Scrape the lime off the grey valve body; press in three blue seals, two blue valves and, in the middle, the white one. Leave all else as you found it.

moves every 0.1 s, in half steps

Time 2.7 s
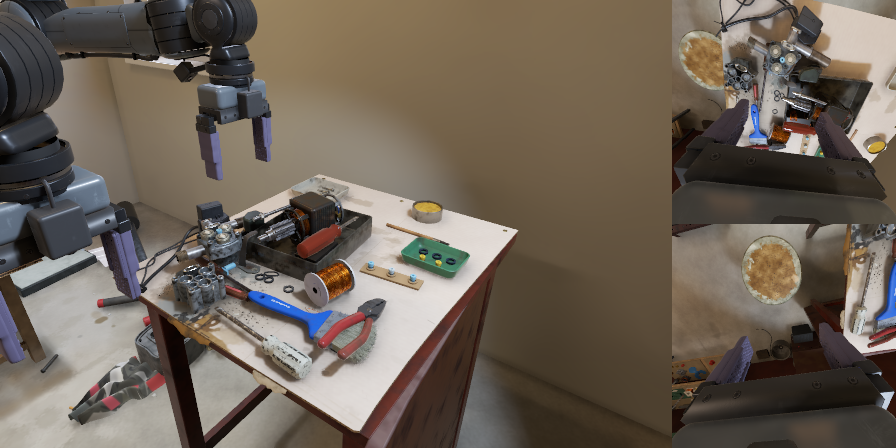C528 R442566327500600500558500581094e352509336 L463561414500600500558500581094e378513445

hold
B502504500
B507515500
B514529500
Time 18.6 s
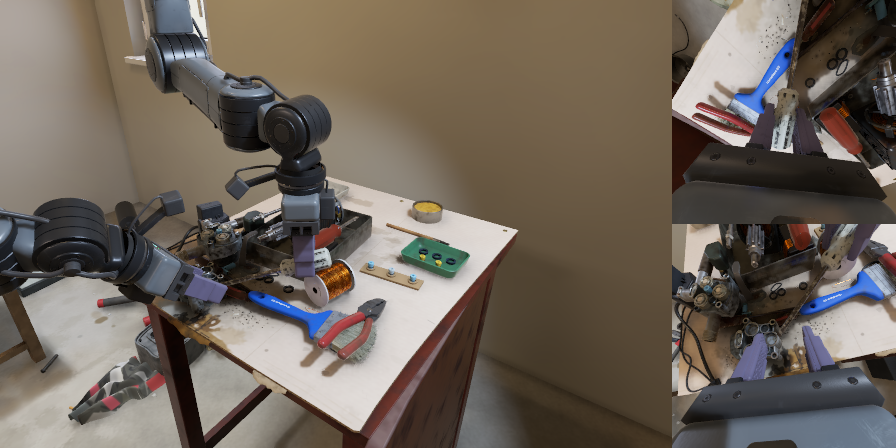C528 R454597383546570555576502435051e357525376 L490591388503600500498500600028e430527454

L492502516
L494502506
L494502490
L493502478
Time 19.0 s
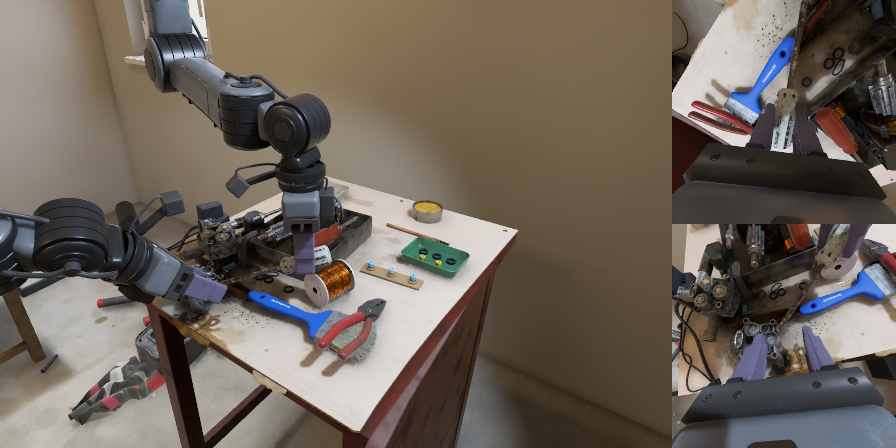C528 R454597383546570555576502435050e357525376 L490591389503600500498500600028e430527454

L493502480
L494502496
L496500516
L497500526
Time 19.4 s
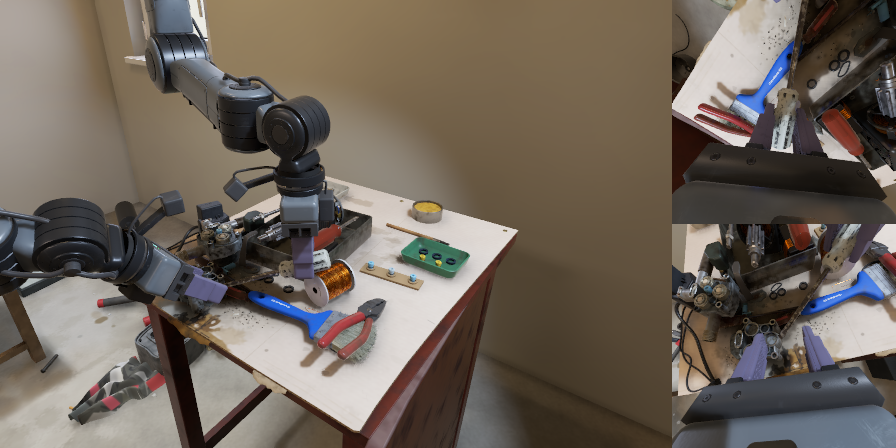C528 R454597383546570555576502435051e357525376 L490591387503600500497500600028e430527454

L495502522
hold
hold
L494502490
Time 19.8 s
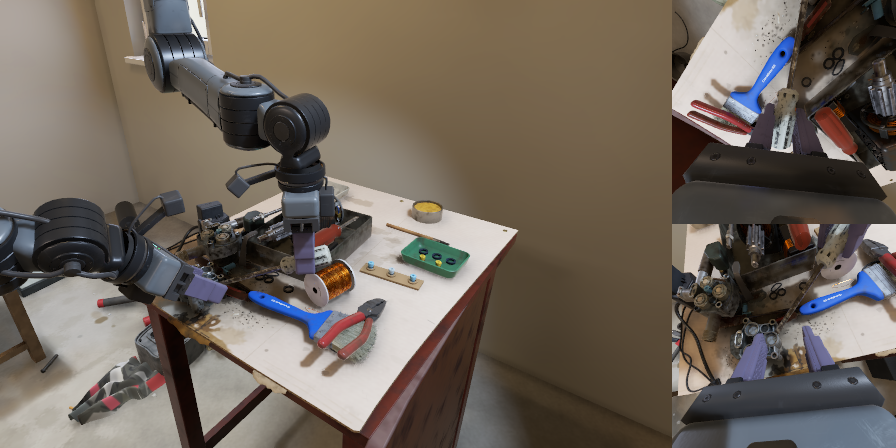C528 R454597383546570555576502435051e357525376 L490591389503600499497501600028e429527455

L493502478
L493500478
L494500494
L496500514
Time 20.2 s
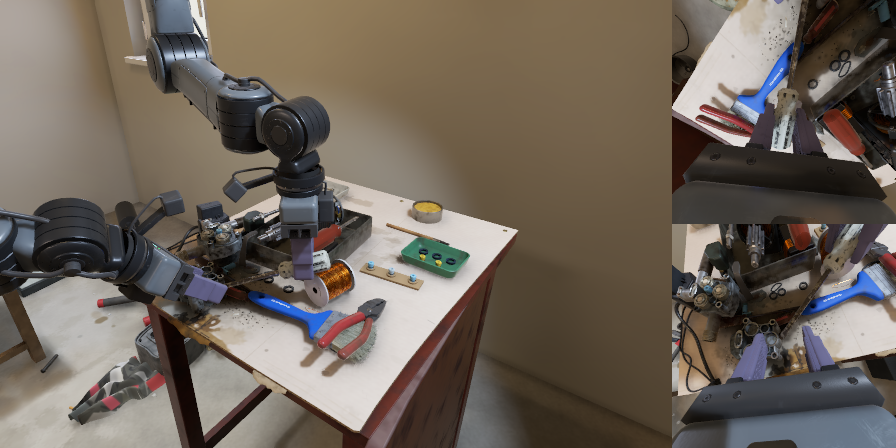C528 R454597383546570555576502435050e357525376 L490592386502600500498500600028e430526453

L497500526
L495502522
L494502508
L494502490
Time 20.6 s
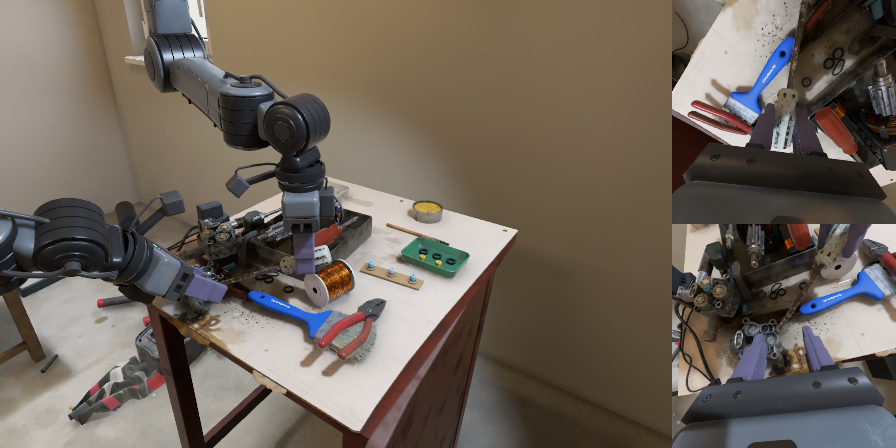C528 R454597383546570555576502435051e357525376 L490591389503600499497501600028e429527455

L493502478
L493502480
L494500496
L496500514
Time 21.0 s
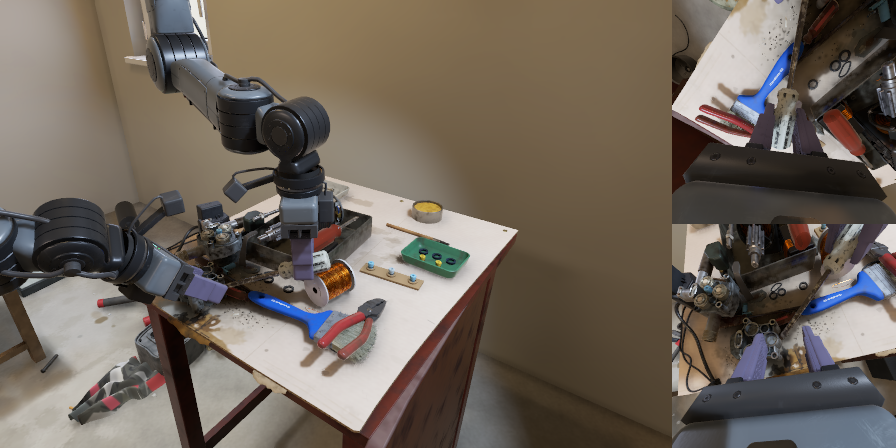C528 R454597383546570555576502435050e357525376 L490592386503600500498500600028e430526453

L497500526
L495502522
L492502508
L494502490
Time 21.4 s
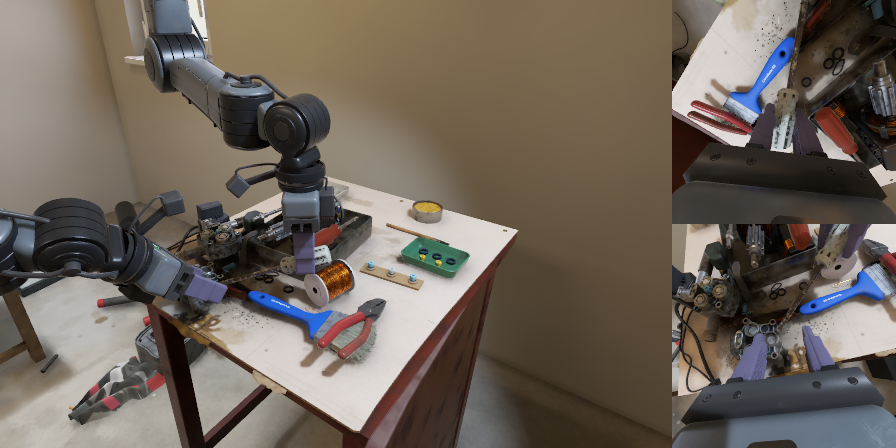C528 R454597383546570555576502435051e357525376 L490591389503600499497501600028e429527455

L493502478
L493500480
hold
hold
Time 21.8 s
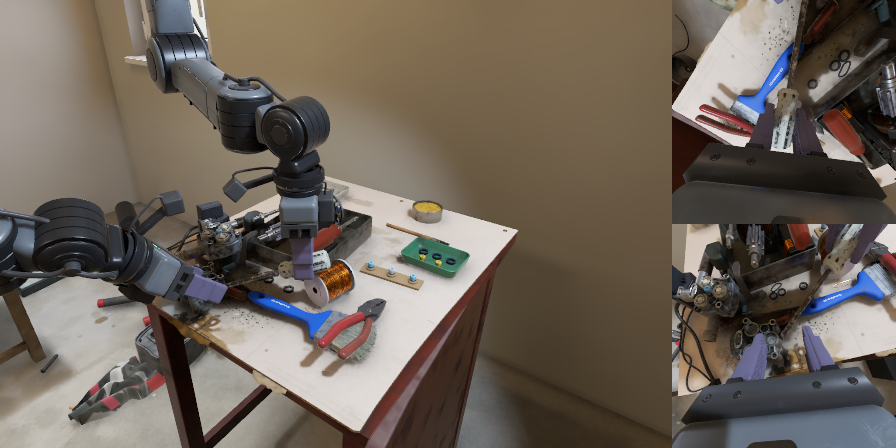C528 R454597383546570555576502435050e357525376 L490592386503600500498500600028e431526453

L496500514
L495500524
L495502522
hold
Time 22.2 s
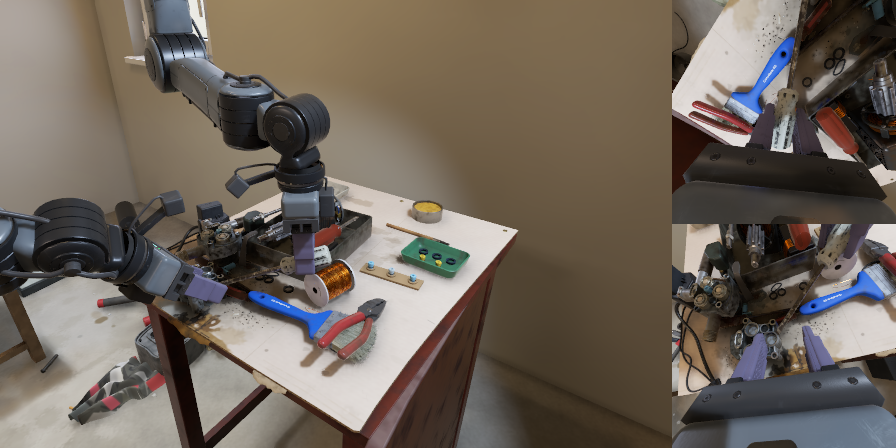C528 R454597383545570555576502435050e357525376 L490591389503600500497501600028e429527455

L500502498
L506500492
L510496492
L510496494
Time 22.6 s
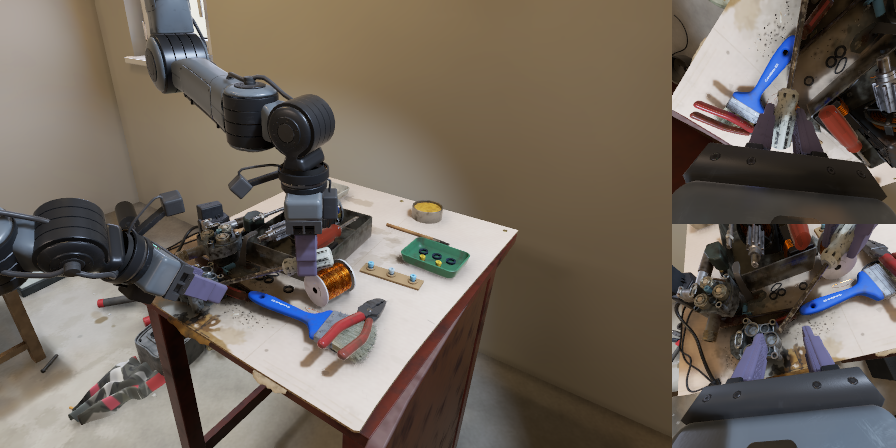C528 R454597383546570555576502435050e357525376 L491591388502600500498500600028e430526453

hold
hold
hold
L500486498492508492500
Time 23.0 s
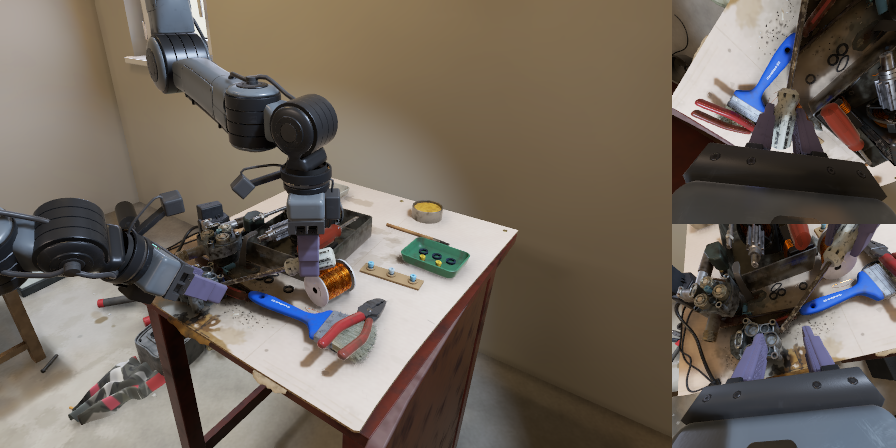C528 R454597383546570555576502435051e357525376 L492591387502600499499501600028e431526452

L500472492484516484500
L496466490479518481500e455502533
L494464486477518481500e449500531
L492464488479520481500e443496524
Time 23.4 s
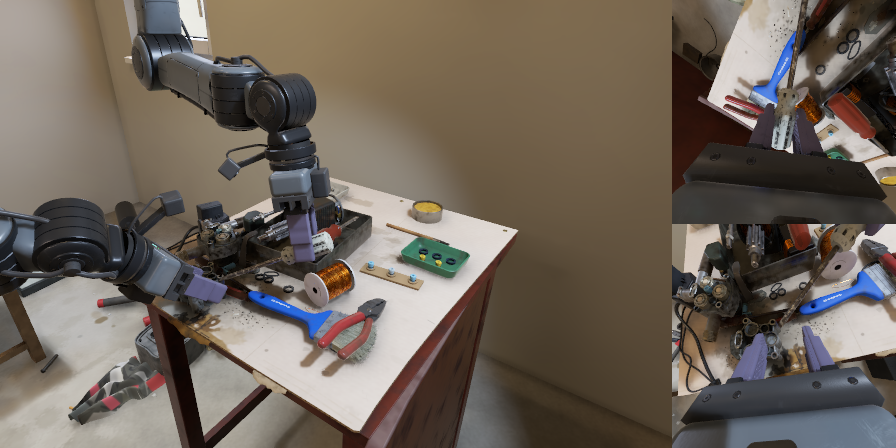C528 R454597383546570555576502435050e357525376 L491583385515597482514515598028e422527459

L490464488479520481500e436492514
L486466488479520481500e434490514
L482468490479520479500e432488514
L478468493481518476500
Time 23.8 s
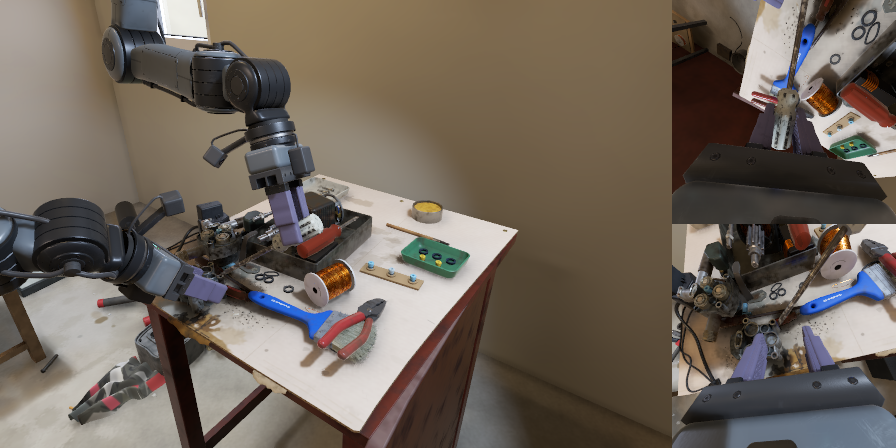C528 R454597383546570555576502435050e357525376 L487575382526590465532526591028e408525462

L474466493485516474500
L472468495485516472500
L470470495485518472500
L466472495485518474500
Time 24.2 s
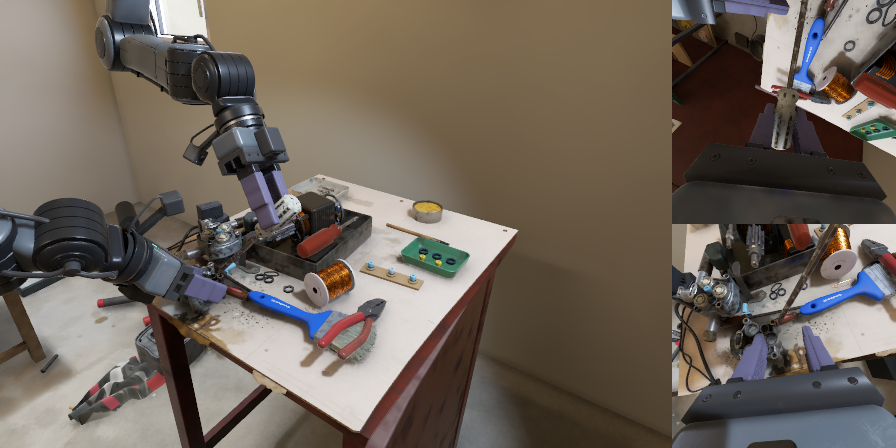C528 R454597383546570555576502435050e357525376 L481568381538578451550527582028e400521473

L464474497485518474500
L462476501487518472500
L460478503487516472500
L458480503487514472500
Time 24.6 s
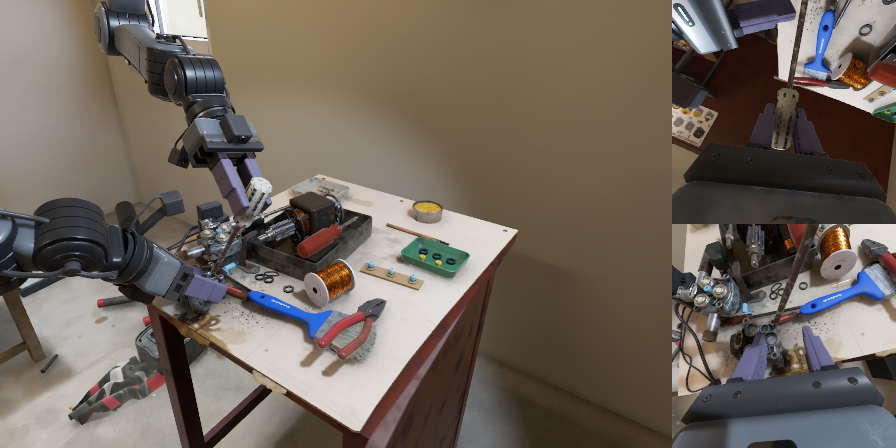C528 R454597383546570555576502435050e357525376 L473563381546564438565523572028e394516485

L458482505487512470500
L456484507487510468500
L454486509487510468500
L454490509489510468500
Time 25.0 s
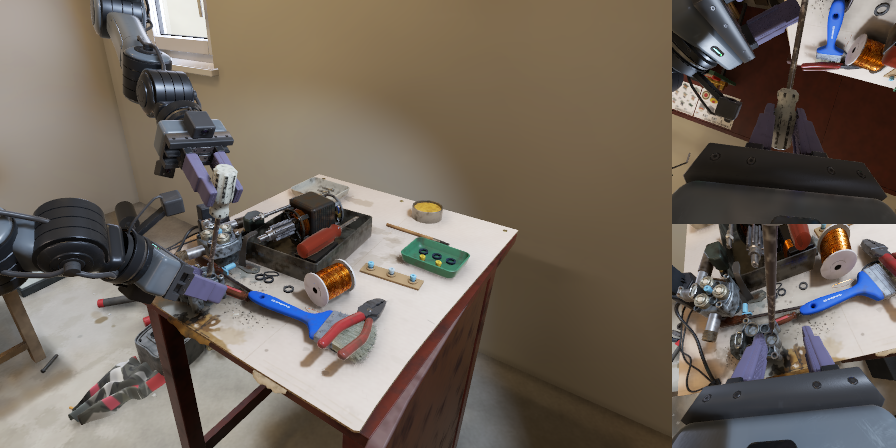C528 R454597383546570555576501435050e357525376 L463560383554545429575513565028e389509495

L454492509489508468500
L456494509489508470500
L462498511489508474500
L476500507494506484500
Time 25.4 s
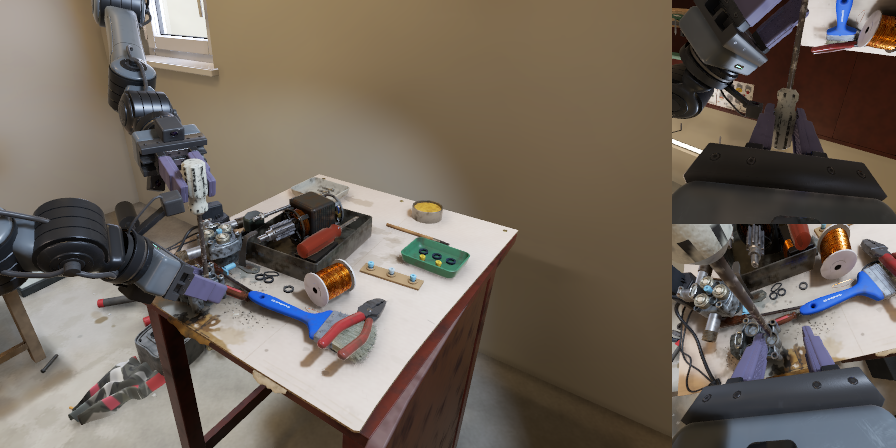C528 R454597383546570555576501435050e357525376 L454559385557528423580501560028e387504500

L486500504496504492500
hold
L498500500500500498500
hold
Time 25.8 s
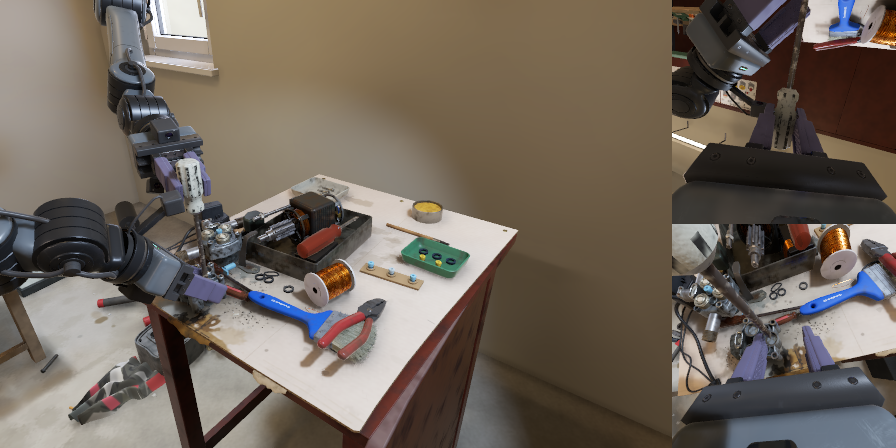C528 R454597383546570555576501435050e357525376 L453559385557526422581500559028e388504501

hold
L500504500
L500510500
L500516500
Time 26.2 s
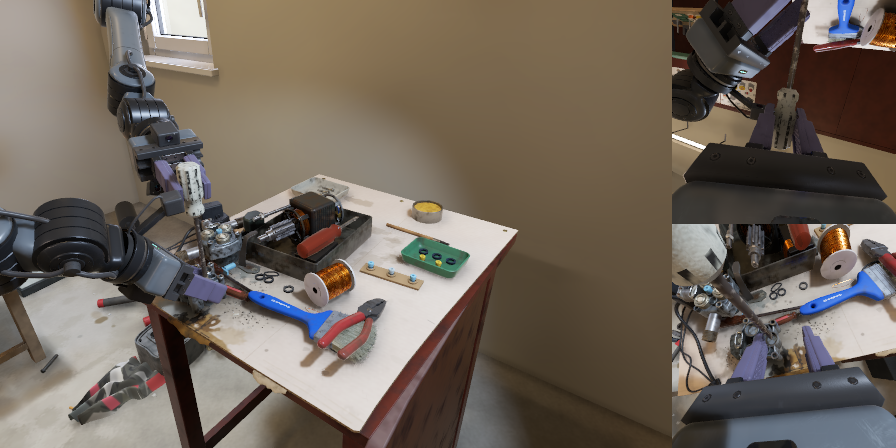C528 R454597383546570555576501435050e357525376 L453560385557526422581500559028e388504501

L498520498
L498518498
L500512502
L506508508
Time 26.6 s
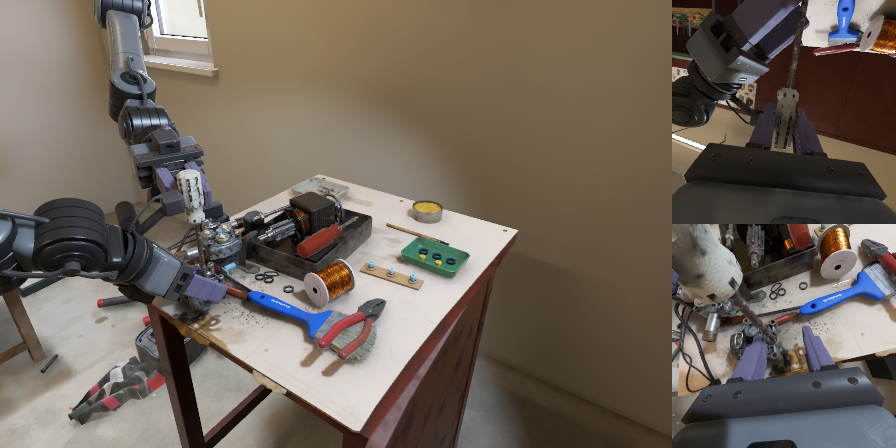C528 R454597383546570555576501435050e357525376 L453563385557525422581500559028e388505500

L512508512
L512508512
L504508506
L490508496
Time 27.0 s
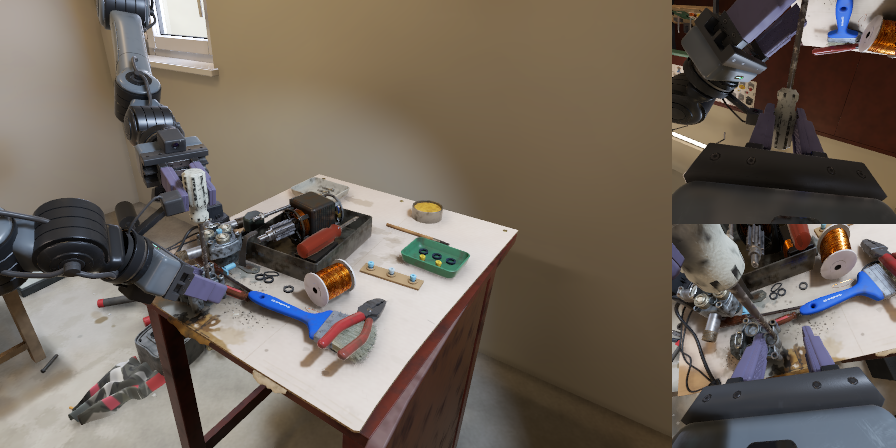C528 R454597383546570555576502435050e357525376 L454562385556525421581501558028e389505501

L480508487
L480508489
L492508496
L508508510
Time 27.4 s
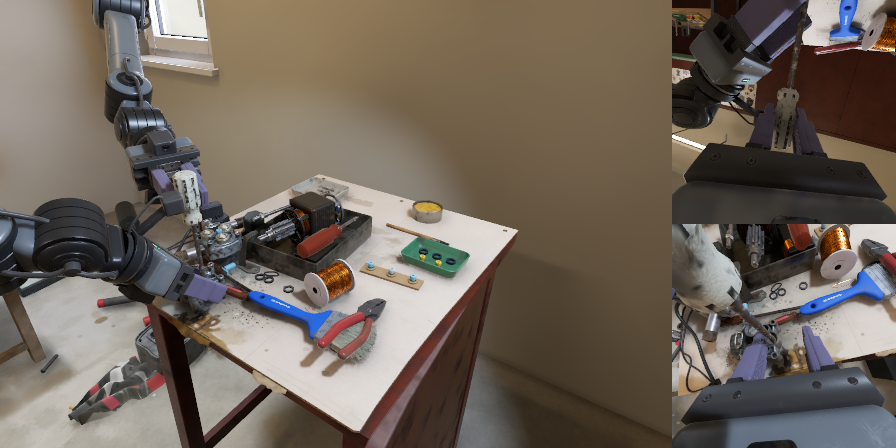C528 R454597383546570555576502435050e357525376 L452563384557525422581499559028e388506499

L519508520
L516508518
L506508508
L492508496
